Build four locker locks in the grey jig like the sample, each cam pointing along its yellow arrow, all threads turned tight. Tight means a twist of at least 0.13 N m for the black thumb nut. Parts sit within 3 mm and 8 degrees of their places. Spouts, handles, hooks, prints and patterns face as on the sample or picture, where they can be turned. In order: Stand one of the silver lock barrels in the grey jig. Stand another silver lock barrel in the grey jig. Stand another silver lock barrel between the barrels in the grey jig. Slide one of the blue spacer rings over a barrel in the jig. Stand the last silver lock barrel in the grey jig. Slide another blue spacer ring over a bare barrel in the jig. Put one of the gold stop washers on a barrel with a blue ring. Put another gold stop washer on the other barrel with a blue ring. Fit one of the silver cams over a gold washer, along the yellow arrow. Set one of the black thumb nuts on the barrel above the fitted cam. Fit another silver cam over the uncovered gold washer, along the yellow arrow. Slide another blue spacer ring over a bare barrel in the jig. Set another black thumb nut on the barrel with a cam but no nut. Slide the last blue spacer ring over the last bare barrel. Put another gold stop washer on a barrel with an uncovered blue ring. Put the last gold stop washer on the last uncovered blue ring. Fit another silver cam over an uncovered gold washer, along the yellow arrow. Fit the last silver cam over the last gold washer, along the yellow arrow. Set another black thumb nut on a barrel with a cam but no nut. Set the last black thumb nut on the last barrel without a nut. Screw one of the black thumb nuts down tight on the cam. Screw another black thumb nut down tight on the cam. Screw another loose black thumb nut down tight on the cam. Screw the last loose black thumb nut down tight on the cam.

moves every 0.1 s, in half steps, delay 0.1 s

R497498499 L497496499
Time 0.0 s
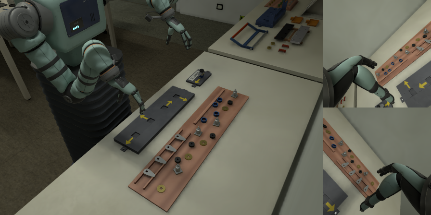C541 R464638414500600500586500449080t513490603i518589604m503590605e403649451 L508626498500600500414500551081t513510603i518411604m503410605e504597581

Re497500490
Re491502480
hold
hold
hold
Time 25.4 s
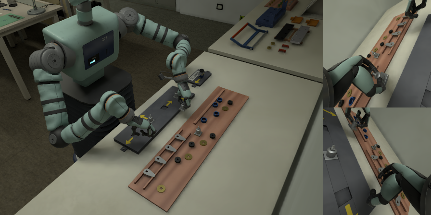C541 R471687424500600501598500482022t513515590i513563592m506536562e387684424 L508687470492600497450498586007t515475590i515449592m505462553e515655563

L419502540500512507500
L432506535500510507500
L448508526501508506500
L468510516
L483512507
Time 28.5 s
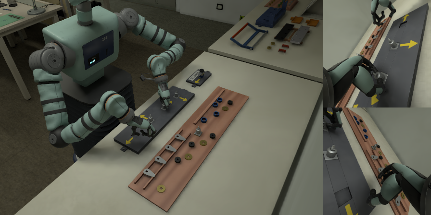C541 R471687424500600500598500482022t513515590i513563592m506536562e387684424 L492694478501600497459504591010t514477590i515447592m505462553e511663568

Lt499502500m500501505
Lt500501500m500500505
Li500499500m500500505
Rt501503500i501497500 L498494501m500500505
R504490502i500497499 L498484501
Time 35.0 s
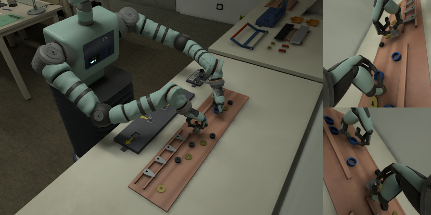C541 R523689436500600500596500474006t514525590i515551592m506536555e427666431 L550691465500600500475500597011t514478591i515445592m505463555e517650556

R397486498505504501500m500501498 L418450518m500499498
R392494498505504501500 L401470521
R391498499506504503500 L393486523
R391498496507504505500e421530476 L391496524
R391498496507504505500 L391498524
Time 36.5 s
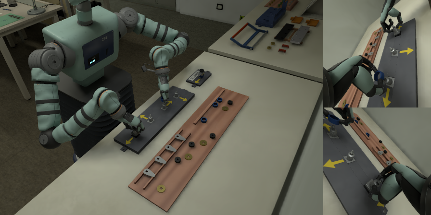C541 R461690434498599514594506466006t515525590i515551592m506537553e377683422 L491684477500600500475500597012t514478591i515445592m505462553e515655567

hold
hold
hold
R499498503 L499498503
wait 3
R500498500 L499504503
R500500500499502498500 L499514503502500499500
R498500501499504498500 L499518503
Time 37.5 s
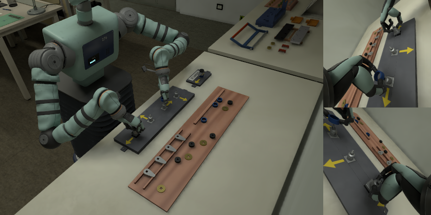C541 R461691434498599514594506466006t515525590i515551592m506537553e377684423 L492686478500600500475500597012t514478591i515445592m505462553e515655567

R498500501 L499518503501500497500
R498500501 L498512501
R498502501e502506508 L500506500
R499502498 L500504500
R500500496 L498504501
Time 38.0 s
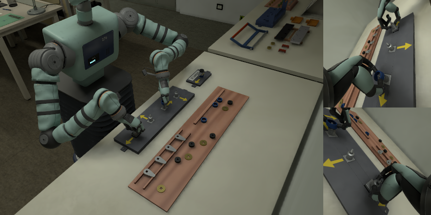C541 R461692434499599513593506464006t515525590i515551592m506537553e377685424 L492690478501600501475499597012t514478591i515445592m505462553e514658568

R499502498 L498504501
R498504501497500499500 L498508501
R498502504490500499500 L499516503
R500502507483500498500 L499522503
R500500507482500497500 L498518501
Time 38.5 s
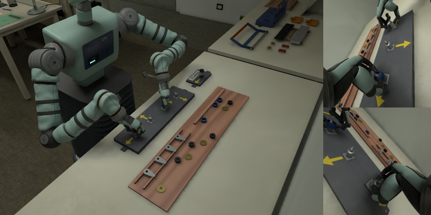C541 R461694434499600508593504464006t515525590i515551592m506537553e376686425 L492693478501600501475499597012t514478591i515445592m505462553e513660569

R497498506486500496500 L498512501
hold
R499498503497500499500
hold
R498496501
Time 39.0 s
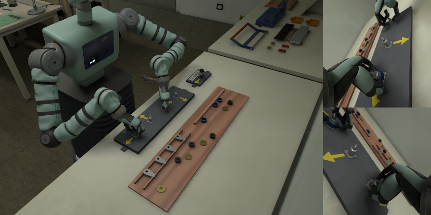C541 R461694434501600500593499464006t515525590i515551592m506537553e376686426 L492696478501600501475499597012t514478591i515445592m505462553e512661569

Rt500504499i501495498m500501500 Lt500496498i501506498
Rt500502499i500498499m500501500 Lt500499499i500502499
Rt500499500i500501500m500499500 Lt500501500i500499500
Rm500499500 Lt500502500i500499500
Rt500498500i500502500 Lt500503500i500498500
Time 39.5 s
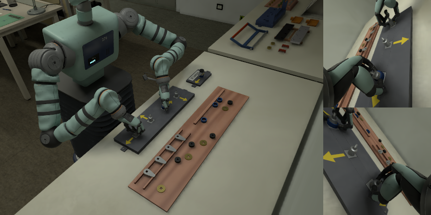C541 R461694434501600500593499464008t515524591i515552592m506537553e376686426 L492696478501600501475499597013t514479591i514444592m505462553e512661569

Rt500497500i500502500 Lt500503500i500498500
Rt499495501i499504500 Lt499504500i499496500
Rt499497500i499505500m500500502 Lt499502500i499496500m500501503
Rm500500505 Li500497499m500500505
Rm500499506 Li500499499m500500505
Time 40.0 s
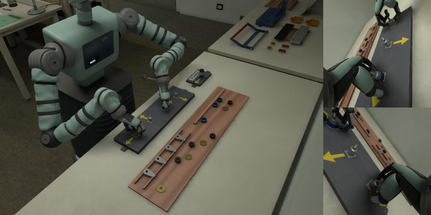C541 R461694434501600500593499464015t514520591i514557592m506537554e376686426 L492696478501600501475499597020t514483591i514439592m505463554e512661569

R498496501t500501500m500500505 L498496501t500499500m500499504
R498484501m500500505 L498484501m500500503
R500470500 L498468501m500500503
R503456494500502500500 L500452500m500501503
R506450483500504500500t500497500i500502500 L506444499t500502500i500498500
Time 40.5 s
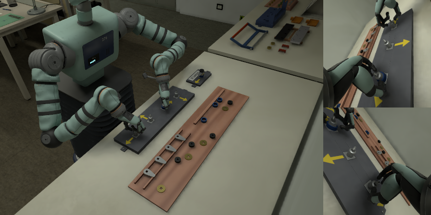C541 R461690434501600500593499464014t514521591i514559592m506536562e379685424 L492692478501600501475500597019t514482591i514439591m505463560e514658568

R515460459500510500500t500494500i500505500 L522454490500506500500m500501502
R527476436500516500500 L537470481500512500500i500498500
R533486421500526500500 L553482472500518500500
R536492414500536500500 L564488467500524500500t500501500
R536496412500540500500 L568492465498528501500
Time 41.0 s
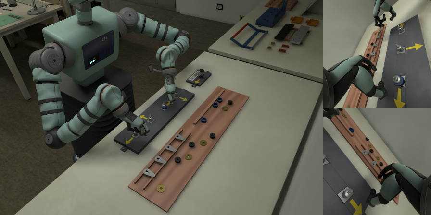C541 R468683418501600500586499449022t514515591i514563592m506536562e387679419 L502683472501600501486499599021t514484591i514437591m505464562e517651565

R536496412498542501500 L568494465498532501500
R536496412497544499500 L568496465500532500500e498498464
R536496412497544499500 L568498465499532498500
R536498412497544499500 L564500467499534498500
R535498413497544499500 L562502468499534498500
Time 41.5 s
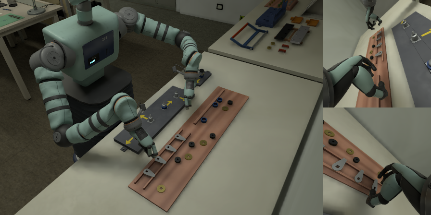C541 R479682393500600501559501419022t514515591i514564592m506536562e400672416 L521683462500600501516499599022t514485591i514437591m505464562e517649555

R532500419497542499500 L554506473499532498500
R529506430499542498500 L543508479499532498500
R522510446497538499500 L533510485499530498500
R515512459497532499500 L523510489500524500500
R508512474497522499500 L513510495500516500500
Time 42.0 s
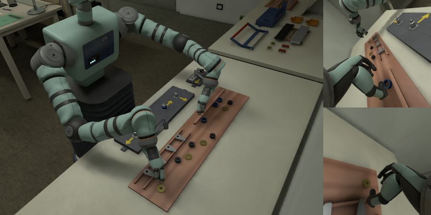C541 R487685374500600501524501403023t514515591i514564592m506536562e413664416 L534686456499600500545500589022t514485591i514437591m505464562e514646539

R503510489497512499500 L503508498499510498500
R501506497497506499500 L500502500
hold
hold
R498496504500500500500
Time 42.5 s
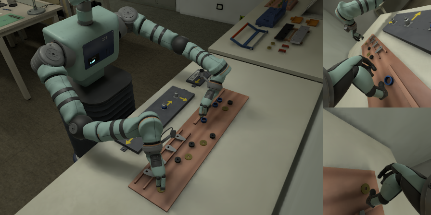C541 R488687371500600500515500401023t514515591i514564592m506536562e415663416 L536687455500600500550500586022t514485591i514437591m505464562e513646537

hold
hold
L498504504
R498496501 L498512504
L497522502
L497528502
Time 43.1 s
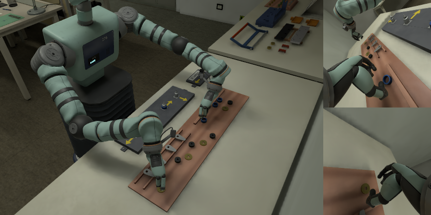C541 R488687371500600500515500401023t514515591i514564592m506536562e415663416 L536691455500600500550500586022t514485591i514437591m505464562e513647536

L498530504
L498526504
L498518504
L497512502
L497506502
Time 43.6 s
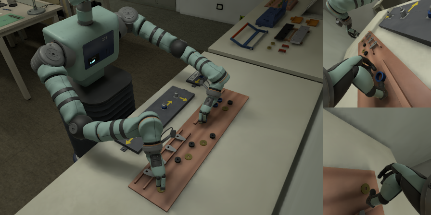C541 R488687371500600500515500401023t514515591i514564592m506536562e415663416 L536698455500600500550500586022t514485591i514437591m505464562e511650535

L498502504
hold
hold
Lt500497500i500503500
Lt500495500i500505500
hold
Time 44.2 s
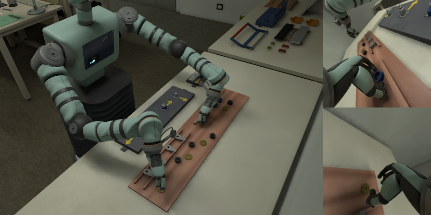C541 R488687371500600500515500401023t514515591i514564592m506536562e415663416 L536699455500600500550500586019t514483591i514439591m505464562e511650536

Li501505500
Lt501498500i501505500
Lt501498500i501505500
Lt500501500i500501500
Lt500499499i500501499m500500499
